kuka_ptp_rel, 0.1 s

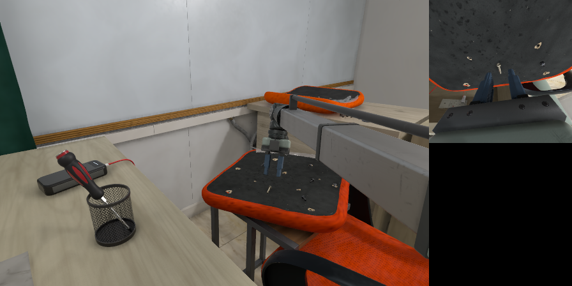R joints -54 86 251 277 10 -106 -153, 585 788 722, -33 -17 -93, 46 -89 0, 34. Camera -79 277 1133, 58 74 -34, 78 -62 -2

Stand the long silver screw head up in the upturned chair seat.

PTP_REL {A1 -0.02, A2 -0.33, A3 1.3, A4 1.3, A5 0.30, A6 -0.66, A7 0.10}
GRIP(31.0)
